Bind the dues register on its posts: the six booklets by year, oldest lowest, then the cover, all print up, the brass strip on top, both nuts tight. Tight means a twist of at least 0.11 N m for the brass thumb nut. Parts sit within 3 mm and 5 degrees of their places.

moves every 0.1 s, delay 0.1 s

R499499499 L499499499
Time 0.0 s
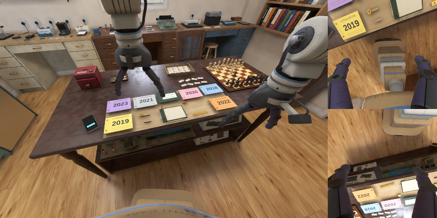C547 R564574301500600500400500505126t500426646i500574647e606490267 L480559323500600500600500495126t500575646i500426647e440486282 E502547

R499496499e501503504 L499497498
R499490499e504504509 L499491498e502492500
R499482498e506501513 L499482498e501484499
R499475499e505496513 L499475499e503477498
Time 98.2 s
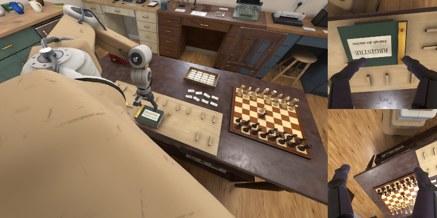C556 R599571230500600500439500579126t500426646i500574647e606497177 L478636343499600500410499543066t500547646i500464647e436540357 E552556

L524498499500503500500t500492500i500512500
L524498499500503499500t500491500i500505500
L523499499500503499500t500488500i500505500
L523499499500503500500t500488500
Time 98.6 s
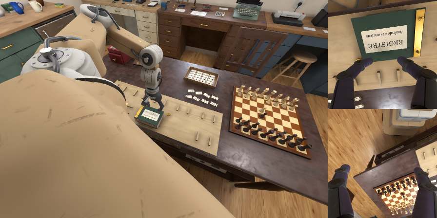C556 R599571230500600500439500579126t500426646i500574647e605497177 L488636343499600500412499547045t500535646i500473647e446541360 E552556

L524499499t500498500i500502500
L524498499501503500500t500497499i500508498
L522499499t500495500i500501500
L520499499500502499500t500496499i500503499e523497500
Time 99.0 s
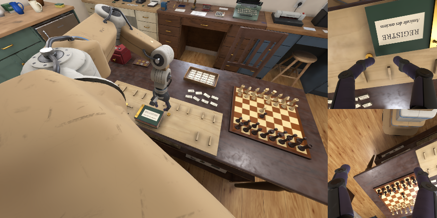C556 R599571230500600500439500579126t500426646i500574647e605497177 L498636343498600500414498550032t500528646i500479646e456541361 E552556

L518499499500502499500t500493499i500507499e519496500
L516498500500502500500t500498500i500498501e518500499
L513498499500502500500i500496501e514502499
L510499499e512500499
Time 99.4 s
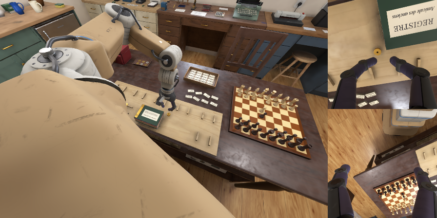C556 R598571230500600500439500579126t500426646i500574647e605497177 L505636343499600500415499553028t500524646i500479646e463541360 E552556

L506499499e509500499
L504498499
hold
hold
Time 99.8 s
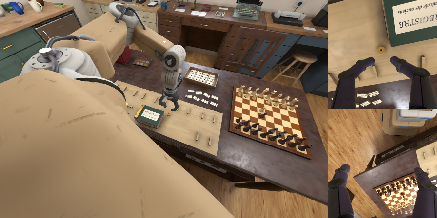C556 R598571230500600500439500579126t500426646i500574647e605497177 L507636343499600500415499553031t500524646i500476646e465540360 E552556

L499499499
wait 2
L500509498i500501500
L500520497
L501530497
L501533498
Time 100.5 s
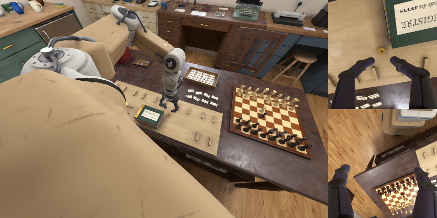C556 R598571230500600500439500579126t500426646i500574647e605497177 L507640342499600500415499553030t500524646i500477646e466543360 E552556

L500527498
L499518499t500496500i500505500
L499509499
Lt500496500i500505500
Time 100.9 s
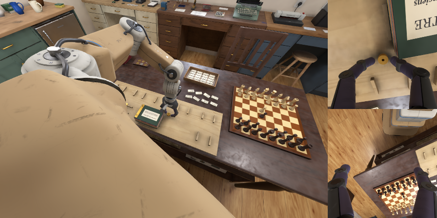C556 R598571230500600500439500579126t500426646i500574647e605497177 L507652342498600500415499553026t500522646i500479646e469550359 E552556

Lt500496500i500505500
Lt500496500
Lt500498500i500504500
Lt500498499i500505498
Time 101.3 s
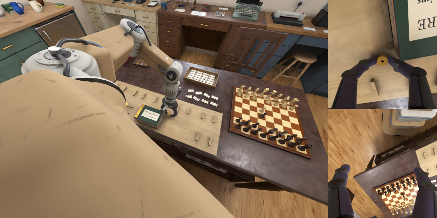C556 R598571230500600500439500579126t500426646i500574647e605497177 L508653342499600500415499553020t500518646i500482647e469550359 E552556

Lt500495497i500510496
Lt500492497i500513495
hold
hold
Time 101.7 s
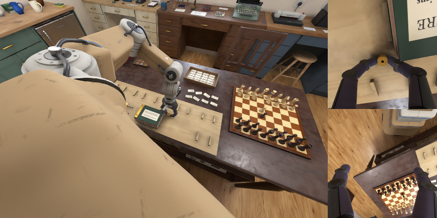C556 R598571230500600500439500579126t500426646i500574647e605497177 L507653342499600500415499553017t500518645i500484646e469550359 E552556

L499491499
L499482499
L500470499
L499463500e496479503
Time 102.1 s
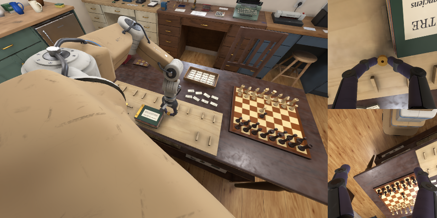C556 R598571230500600500439500579126t500426646i500574647e605497177 L507647342499600500415499553017t500518646i500484646e467547359 E552556

L494464501500494500500e491479503
L486472502500485500500e483483503
L474483505500471500500
L463493508500459501500
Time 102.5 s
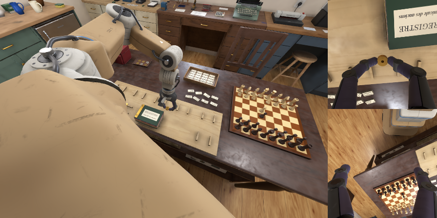C556 R598571230500600500439500579126t500426646i500574647e605497177 L502635343500600500406500535017t500518646i500484646e459540361 E552556

L454499510500449501500
L451500510500445500500
L450500511500443500500
L450500511500443500500
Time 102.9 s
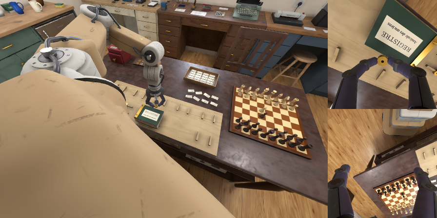C556 R598571230500600500439500579126t500426646i500574647e605497177 L483635348499600500408499462017t500518646i500484646e438541358 E552556

L452500510500445500500
L457500509500450500500
L466500507500461501500
L477499504500474501500
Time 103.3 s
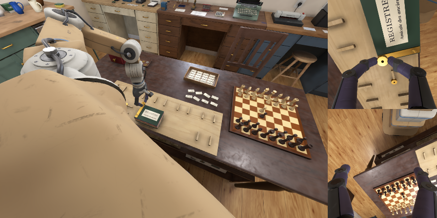C556 R599571230500600500439500579126t500426646i500574647e606497177 L466636352500600499454499411017t500518646i500484646e420540350 E552556

L488499502500486501500
hold
L499498499
hold
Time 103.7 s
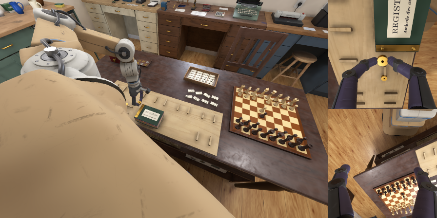C557 R600571231500600500438500579126t500426646i500574647e607497178 L463636353499600499466498406017t500518646i500484646e418540348 E552556

L501498498501499500500
L504499497500493499500
L508500496500487499500
L510500495500483500500
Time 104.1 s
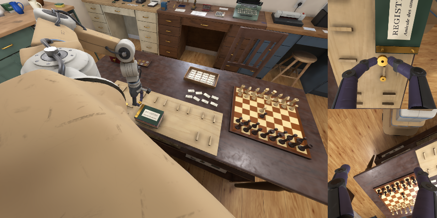C556 R599571230500600500439500579126t500426646i500574647e606497177 L464636352500600499474499403017t500518646i500484646e418540349 E552556

L510501494500483500500
L506503495500488500500
L502505497
L500503499
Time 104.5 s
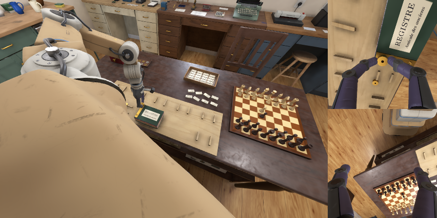C556 R599571230500600500439500579126t500426646i500574647e605497177 L467638351500600499491499400017t500518646i500484646e421540350 E552556

hold
hold
hold
L500501499
L500503499500503500500
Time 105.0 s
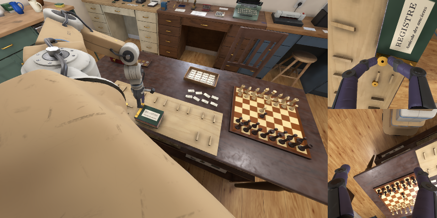C556 R599571230500600500439500579126t500426646i500574647e605497177 L467639351500600499491499400017t500518646i500484646e421541351 E552556

L500502498500523500500
L500499498501545500500
L500499498500556500500
L500499498500559500500t500492497
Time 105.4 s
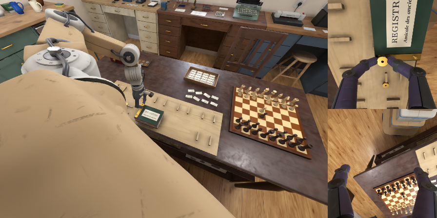C556 R599571230500600500439500579126t500426646i500574647e605497177 L467640351500600499444499417016t500517645i500484646e422541351 E552556

L500499498500560500500
L499499498500559500500e503498503
L499498498500559500500
L499498498500559500500
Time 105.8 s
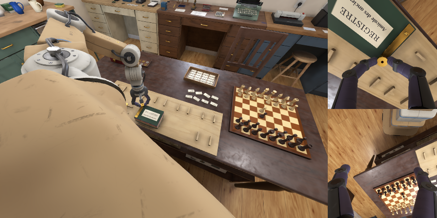C556 R599571230500600500439500579126t500426646i500574647e606497177 L467640351499600499403499476016t500517645i500484646e423541351 E552556

L499499498500559500500
L499499498500559500500
L499498498500559500500
L499498499500561500500
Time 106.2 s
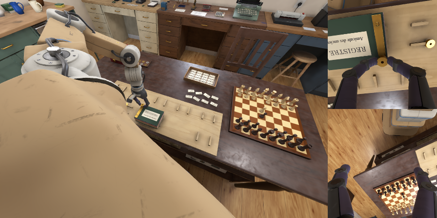C556 R599571230500600500439500579126t500426646i500574647e606497177 L467640350499600500423499564016t500517645i500484646e422541351 E552556

L499499499501560500500
L499499499501559500500
L499498499500559500500
L500498499500560500500
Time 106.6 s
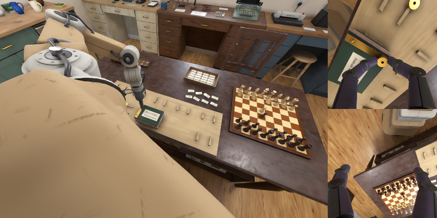C556 R599571230500600500439500579126t500426646i500574647e606497177 L467640351500600501496499600016t500517645i500484646e422541351 E552556

L499498499500560500500
L499498499500560500500
L500498499500559500500
L500499499501559500500
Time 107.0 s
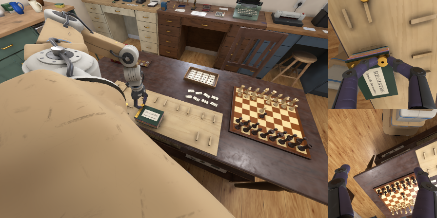C556 R599571230500600500439500579126t500426646i500574647e606497177 L467640351500600500572499570016t500517645i500485646e421541351 E552556

L500498499501559500500
L500498499500559500500
L500498499500559500500
L500498499500560500500
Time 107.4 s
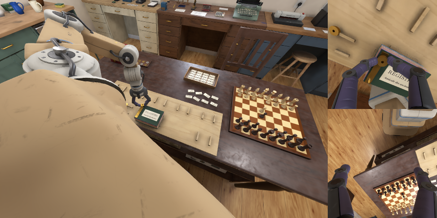C556 R599571230500600500439500579126t500426646i500574647e606497177 L467640351501600500600499494016t500517645i500485646e421541351 E552556

L500498499500560500500
L500498499500559500500t500494498i500508498
L500498499500560500500t500498499i500503499e501499502
L500498498500555499500t500501500i500499500
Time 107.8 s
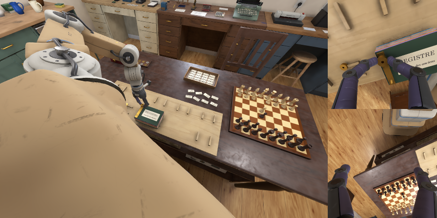C556 R599571230500600500439500579126t500426646i500574647e606497177 L467640351500600499562499421017t500517646i500484646e421541351 E552556

L500499498500535499500t500503500i500497500
L500499499500515500500i500497500
Lt500502500
L500498499i500498500
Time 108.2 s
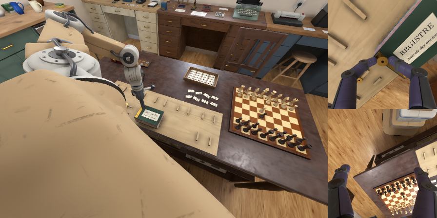C557 R600572231500600500438500579126t500426646i500574647e607497178 L468641351500600499534499406022t500520646i500481646e422542351 E552556

L500498498500496500500t500501500i500498500
L499497498500477500500i500498500
L499496498500456500500
L499496499500443500500t500501500
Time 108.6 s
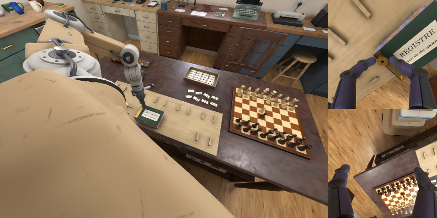C556 R599572230500600500439500579126t500426646i500574647e606497177 L467640351501600499561499421025t500521646i500479646e421541351 E552556

L499497499501441500500
L499498498501441500500
L500499498500442500500
L500499499500441500500
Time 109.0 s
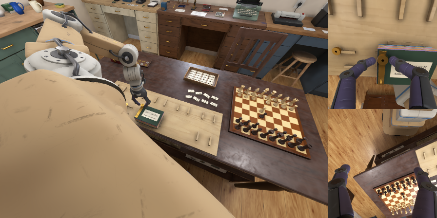C556 R599572230500600500439500579126t500426646i500574647e606497177 L467640351501600500598499480026t500522646i500479646e421541350 E552556

L500499499500440500500
L500498498500440500500
L500498498500442500500
L500498499500441500500
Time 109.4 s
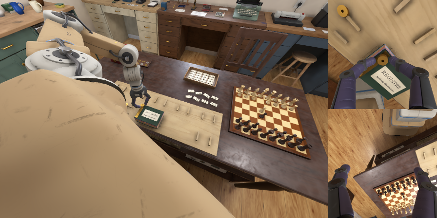C556 R599572230500600500439500579126t500426646i500574647e606497177 L467640351501600501574499567026t500522646i500479646e421541350 E552556

L500499499500441500500
L500499498500442500500
L501499498500441500500
L501498499500441500500
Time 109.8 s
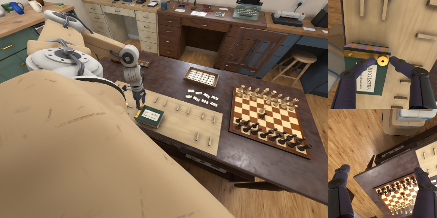C556 R599572230500600500439500579126t500426646i500574647e606497177 L467640351500600501510499599026t500522646i500479646e421542351 E552556

L500498499500441501500
L500498499500441500500
L500499499500441500500
L500499499500441500500
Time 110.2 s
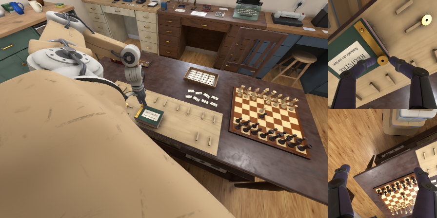C556 R599572230500600500439500579126t500426646i500574647e606497177 L467640351499600500425499567026t500522646i500479646e422542351 E552556

L500498499500442500500
L500498499500441500500
L499499499500441500500
L500499499500440500500e501498502
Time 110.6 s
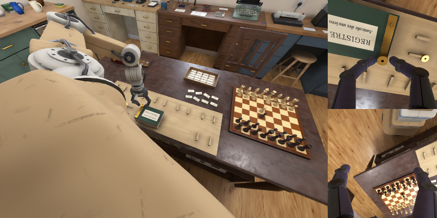C556 R599572230500600500439500579126t500426646i500574647e606497177 L467640351499600499400499491026t500522646i500479646e422543351 E552556

L500498500500440500500
L500499500500441500500
L499500499500442500500t500496500i500504500
L499500499501442500500
